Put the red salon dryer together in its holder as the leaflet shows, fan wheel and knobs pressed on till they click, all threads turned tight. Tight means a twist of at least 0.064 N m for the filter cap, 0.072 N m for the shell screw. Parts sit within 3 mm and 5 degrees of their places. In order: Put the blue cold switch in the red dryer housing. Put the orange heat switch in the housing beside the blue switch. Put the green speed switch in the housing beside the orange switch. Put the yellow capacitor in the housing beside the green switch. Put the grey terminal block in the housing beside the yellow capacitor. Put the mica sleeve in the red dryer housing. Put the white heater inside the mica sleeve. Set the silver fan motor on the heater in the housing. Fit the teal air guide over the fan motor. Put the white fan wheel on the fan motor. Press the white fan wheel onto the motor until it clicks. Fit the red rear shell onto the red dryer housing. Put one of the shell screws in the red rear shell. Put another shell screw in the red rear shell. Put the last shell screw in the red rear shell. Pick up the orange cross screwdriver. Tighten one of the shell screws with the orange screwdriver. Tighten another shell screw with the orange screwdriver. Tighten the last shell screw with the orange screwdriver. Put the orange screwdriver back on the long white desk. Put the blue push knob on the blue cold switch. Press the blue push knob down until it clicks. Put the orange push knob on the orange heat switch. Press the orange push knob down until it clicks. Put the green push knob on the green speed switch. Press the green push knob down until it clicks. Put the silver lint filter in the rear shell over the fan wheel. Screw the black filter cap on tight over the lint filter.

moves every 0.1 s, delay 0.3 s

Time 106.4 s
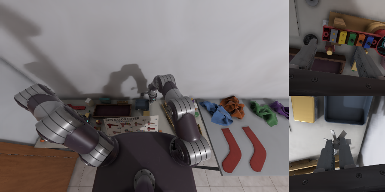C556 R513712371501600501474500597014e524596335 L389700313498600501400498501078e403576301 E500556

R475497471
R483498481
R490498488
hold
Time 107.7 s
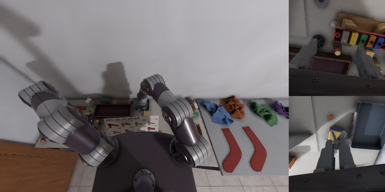C556 R495710353500600500475500597014e509590326 L393699313499600500400499501078e403575302 E500556

B501540501
B500546501
B500551500
B501554500
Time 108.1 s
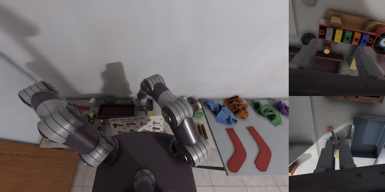C556 R496709353500600500475500597014e509590327 L393699313499600501400499501078e403575302 E500556

B501558501
B501561501
B501562500
B500563500
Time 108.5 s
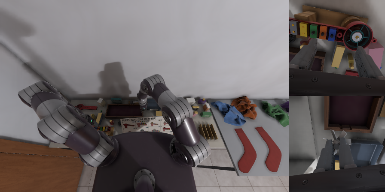C556 R496709353500600500475500597014e508590327 L393699313499600501400499501078e402575302 E500556

B500564501
B501564501
B501562500
B501559500
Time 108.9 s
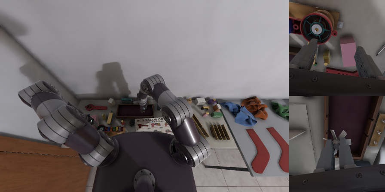C556 R496710353500600500475500597014e512589326 L393699313499600500400499501078e406575302 E500556

B500557501
B500554501
B501548500
B501543500
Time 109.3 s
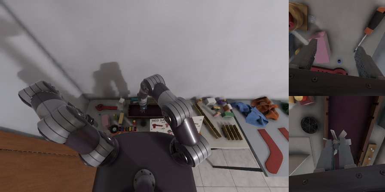C556 R496710353500600500475500597014e509589326 L394700313499600500400499501078e403575302 E500556

B500538500
B500532500
B500526500
B500519501
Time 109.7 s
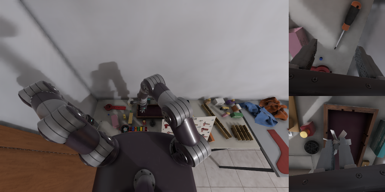C556 R497710353500600500475500597014e511589326 L394700313499600501400499501078e405575302 E500556

L502498499 B500512501
hold
hold
hold
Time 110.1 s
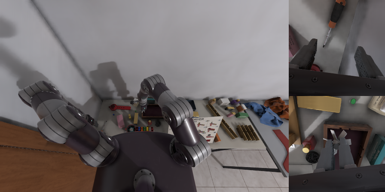C556 R497710353500600500475500597014e513589326 L394700313500600501400500501078e407574302 E500556

hold
hold
hold
hold
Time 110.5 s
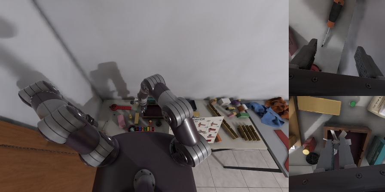C556 R496710353500600500475500597014e511589326 L393699313499600500400499501078e405575302 E500556

hold
hold
R498498493
R493497485
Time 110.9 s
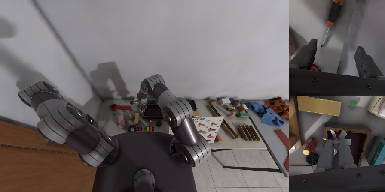C556 R496710353500600500475500597014e512590326 L394699313499600501400499501078e406575302 E500556

R486495473
R480493461
R475491451
R472491445499500501500
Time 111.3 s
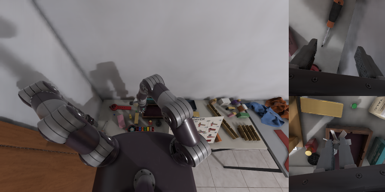C556 R493709348500600501475499597014e508587323 L393699313499600500400499501078e406575302 E500556

R472491445
R474492449
R479495457
R484499467
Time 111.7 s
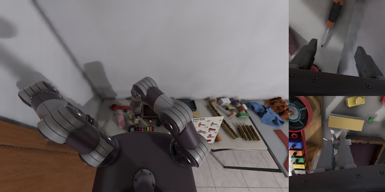C556 R482705327500600501475499597014e497581309 L393699313499600501400499501078e406575302 E500556

R491504480
R496507490
R499505496
hold
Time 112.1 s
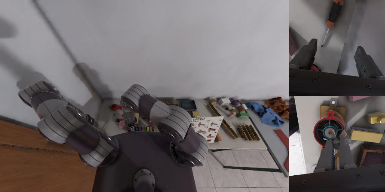C556 R474704311500600501475499597014e490580300 L394699313499600501400499501078e406575303 E500556

hold
R503503499
R505506498
R504508498
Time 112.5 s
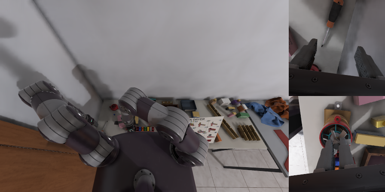C556 R473706309499600500475500597014e490582299 L394699313499600501400499501078e406575302 E500556

R503508498
R502507498
R501505499
hold
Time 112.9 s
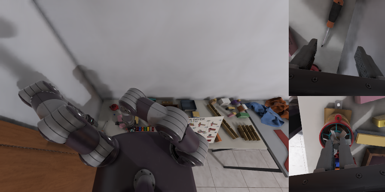C556 R474709309500600500475500597014e489585300 L394699313499600501400499501078e406575302 E500556

hold
hold
R501500499
R500502499
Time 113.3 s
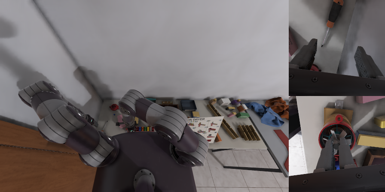C556 R474711309499600500475500597014e489586300 L394699313499600501400499501078e406575302 E500556

R500503499
R501502499500500500510
R501501499500500500506
hold
hold
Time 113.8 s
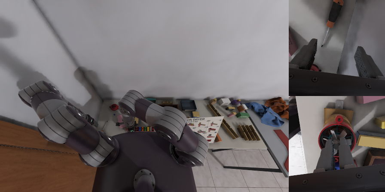C556 R474712309500600500475500597024e488587300 L394699313499600501400499501078e406575302 E500556

R501498500
R501496500
R501494499
R501493499
R501493499
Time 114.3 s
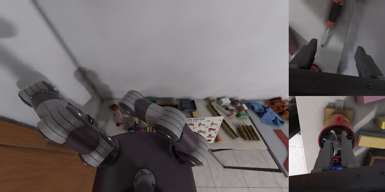C556 R474712309500600500475500597020e488587300 L394699313499600501400499501078e406575302 E500556

hold
R501498499
R501499499500500500480
hold
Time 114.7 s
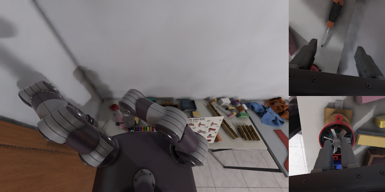C556 R474709309500600500475500597020e489585300 L394699313499600501400499501078e406575302 E500556

hold
hold
hold
R501502499
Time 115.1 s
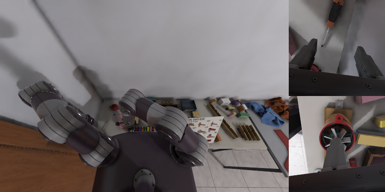C556 R474709309500600500475500597000e489585300 L394699313499600501400499501078e406575302 E500556

R501504499
R501506499
R501508499
R502511499
R502512499
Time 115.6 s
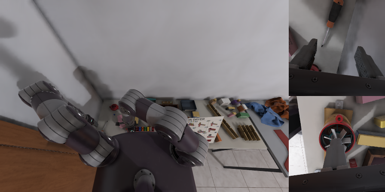C556 R474710309500600500475500597000e488585300 L393699313499600501400499501078e406575303 E500556

hold
hold
hold
R502506499 L503500505500497500490
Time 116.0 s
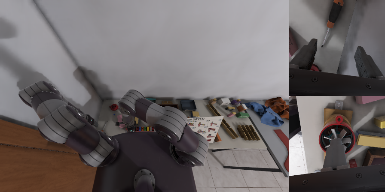C556 R473711309500600501475499597000e488586301 L393699313499600501400499501078e405575303 E500556

R503501499 L507502510500494500500
R502496500 L513504518500488500500
R502491500500500500500 L520506525500482500500
R503486499 L527508534500476500500
